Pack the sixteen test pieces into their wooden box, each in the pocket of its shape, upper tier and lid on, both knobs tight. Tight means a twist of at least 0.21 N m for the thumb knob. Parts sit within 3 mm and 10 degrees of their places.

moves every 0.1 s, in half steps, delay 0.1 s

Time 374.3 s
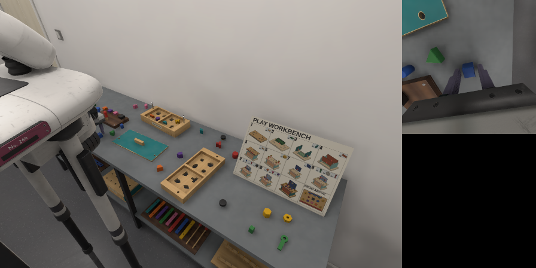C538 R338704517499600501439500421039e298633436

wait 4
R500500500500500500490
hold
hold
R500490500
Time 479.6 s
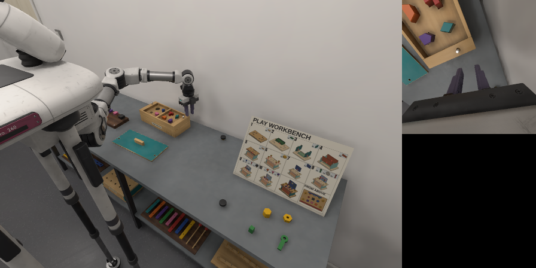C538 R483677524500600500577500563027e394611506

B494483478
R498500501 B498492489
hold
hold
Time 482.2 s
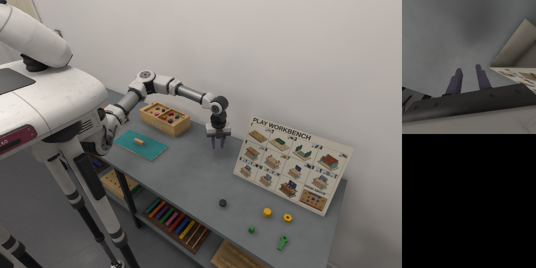C538 R518677445500600500600500504031e440609485

R534500393500528500500
R534500393498528500500
R534500393498528500500
R534500391500528500500
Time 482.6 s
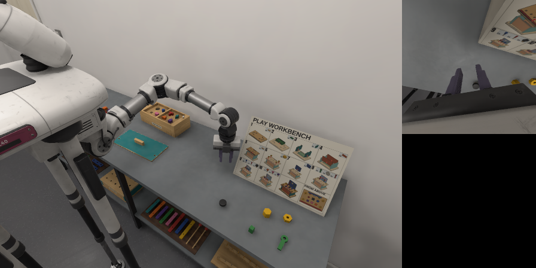C538 R524677424500600500599500485031e452609477

R534500391500528500500
R534500393500528498500e563516431
R534502393500528498500
R534504391500528500500
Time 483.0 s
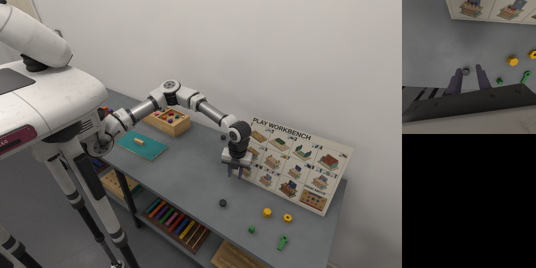C538 R532677400500600500594500465031e467612463

R534510391498528500500
R534528393499528498500
R532548399500528498500
R529566412500524498500
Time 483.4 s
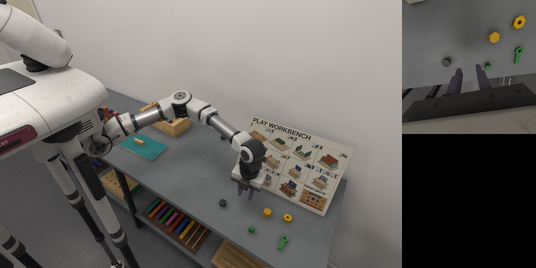C538 R539680376500600500584500446031e479616444

R522576429499518498500
R514572454499512498500
R508564477500506500500
R504550491
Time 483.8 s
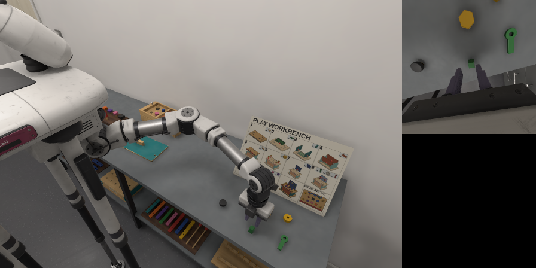C538 R543695361500600500575500434031e484625429

R500536498
R500520502499500498500
R500508502
hold
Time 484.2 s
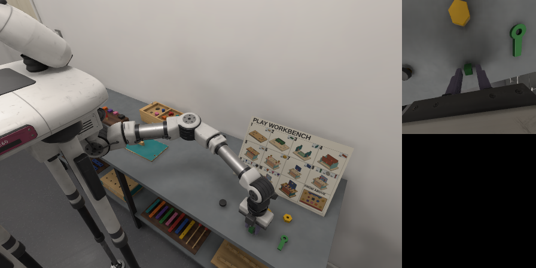C538 R544704359500600500574500433031e485629427

R500502500
hold
hold
hold
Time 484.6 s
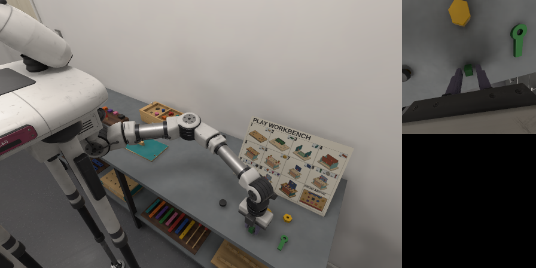C538 R544704360501600500575499433031e485630427

R500500500500500500478
hold
hold
hold
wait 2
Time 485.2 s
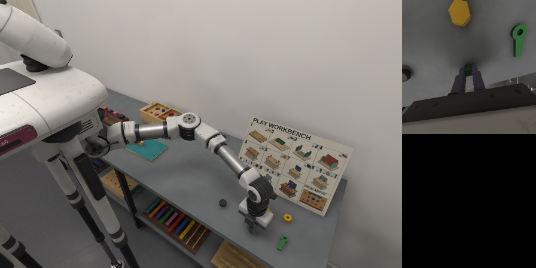C538 R544704360501600500575499433016e485630427

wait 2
R500490500
R500476500
R500450502
R497426505
R486412521500496500500
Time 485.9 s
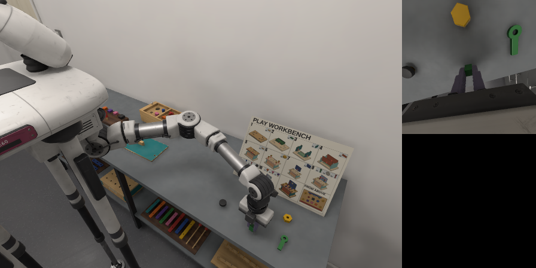C538 R544699360501600500574499433016e485627428

R474412539502490500500
R459428562501484502500
R447450579500482502500
R439474592500478502500
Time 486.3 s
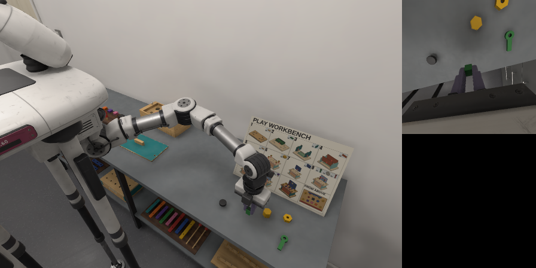C538 R538681368501600500579499438016e481616438

R437490593500478502500
R437498593500478502500
R437500593500478502500
R436500595500478502500e429492585
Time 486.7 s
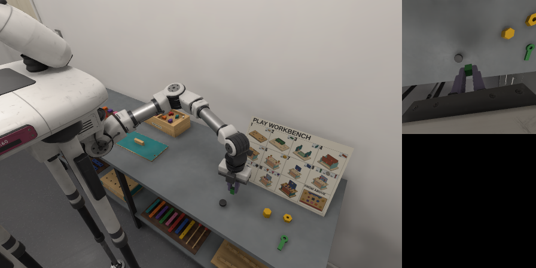C538 R524677390501600500588499453016e465609464

R436500595500478502500e424494580
R436502595500476502500e419496574
R437502593500476502500
R437500593500478502500
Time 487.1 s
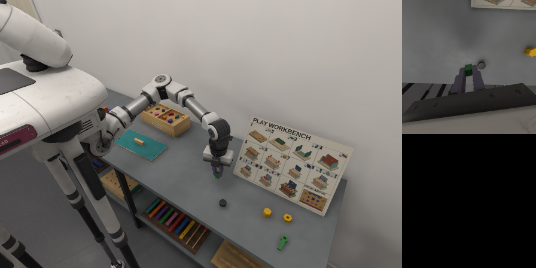C538 R510677411501600500595499469016e448608480

R437500593501478502500
R437500593501478502500
R439500594500478500500
R439500594500478500500
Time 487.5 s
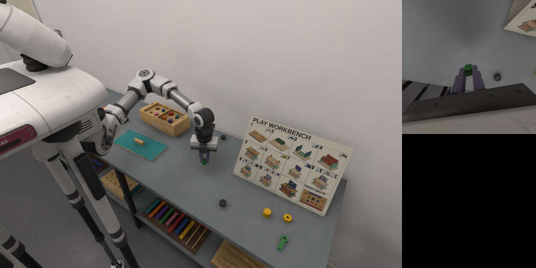C538 R498677429500600500599500483016e431606489

R437500591500478500500e394500527
R439500592500478502500e393506522
R439500592500478502500
R439500594502478500500
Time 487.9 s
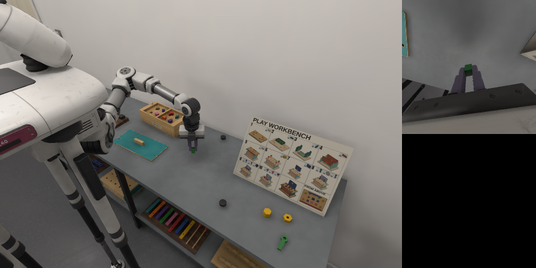C538 R485677449501600500600499500016e408606496

R437500593502478500500
R437500591500478500500
R439500592500478500500
R441500594502478500500e419508485
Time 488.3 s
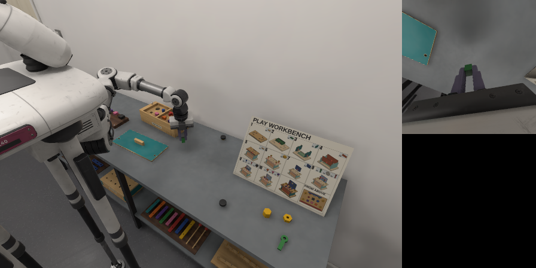C538 R470677472501600500598499519016e380607495

R439502594501478502500
R439502594500478502500
R439500594500478500500
R439500594502478500500
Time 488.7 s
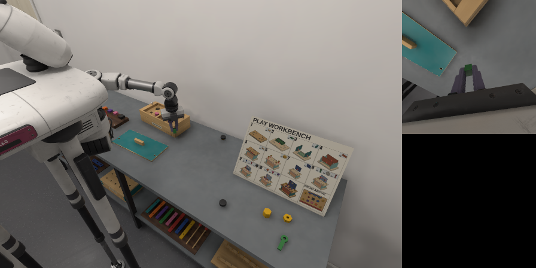C538 R458677490500600500594500533016e368608492

R439500592502478500500
R439500592500478500500
R439500594500478500500
R439500594502480500500
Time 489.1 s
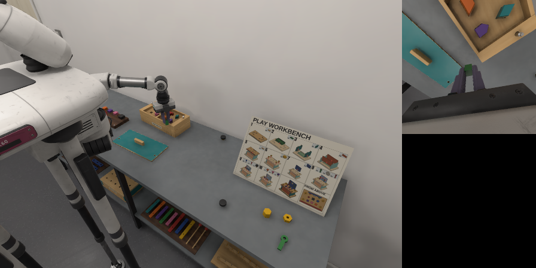C538 R443677513500600500587500550016e356609487

R439500594502480500500e479514493
R439500594502478500500
R439502594502478500500
R439504594502478500500
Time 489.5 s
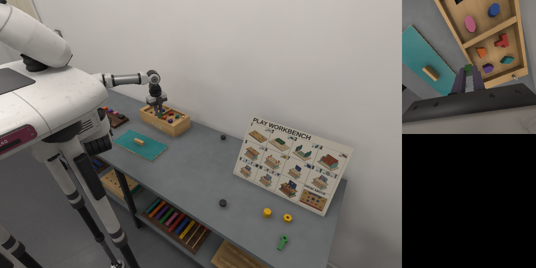C538 R430677534500600500577500563016e352612486

R439504592502478500500
R448506582502480500500
R457510570502484500500
R469510548502490500500
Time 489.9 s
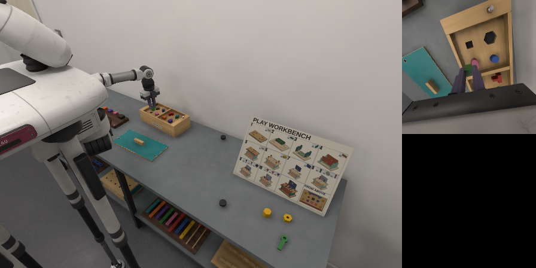C538 R418678551500600500568500574016e354614487

R480508530500494500500
R492504515
R499502506
hold
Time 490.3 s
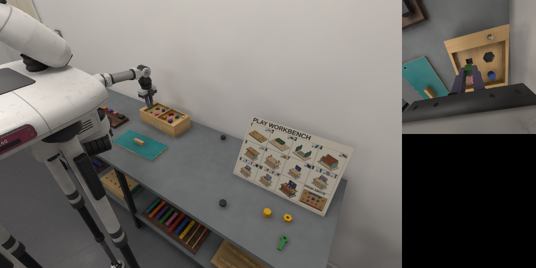C538 R414680558500600500564500577016e355616489

hold
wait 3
R500506500
R500512500
R500522500
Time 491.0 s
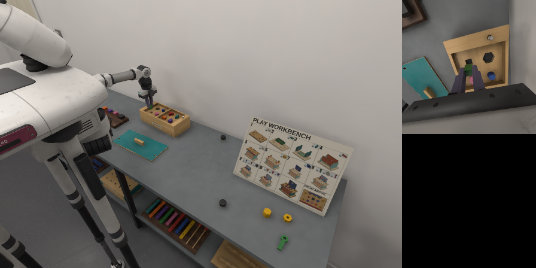C538 R414680559500600500564500577016e355616489

R500528500
R500532500
R500530500
R500524500502498500500
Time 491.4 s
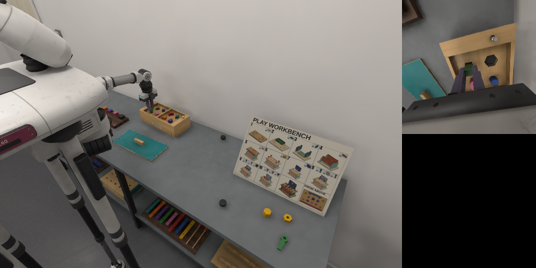C538 R414687559500600500564500577016e356619489

R500518500
R500514500500500500500
hold
hold
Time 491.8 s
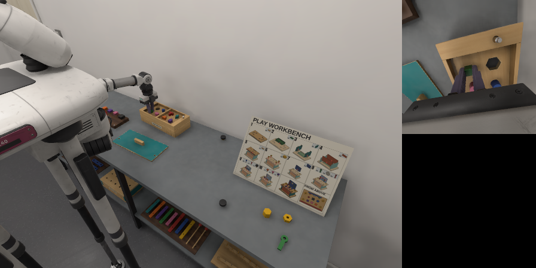C538 R414690559500600501563499578016e355621489

hold
R500500500500500500514
R500500500500500500507
hold
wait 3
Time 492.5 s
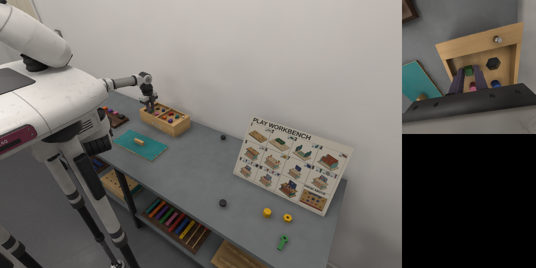C538 R414690559500600501563499578023e355621489

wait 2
R500490500
R500476498
R503462495
R509456490500502500500
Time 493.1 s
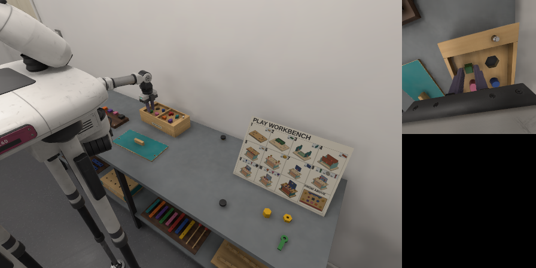C538 R414685558500600501563499577023e355618489

R523466475500508500500
R539484454500512500520
R554496435500516500500
R564498421498518500500
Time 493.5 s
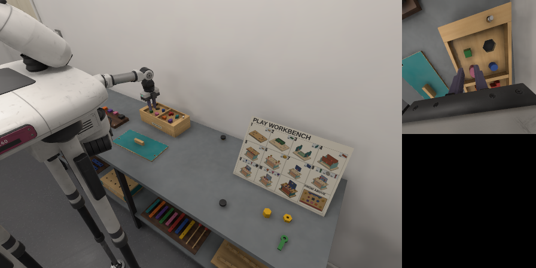C538 R420681551500600501568499573023e355615488

R569500416498520500500e504496501
R571500415498522500500e511496505
R572500413498522500500e518496509
R572500413500522500500e522494510
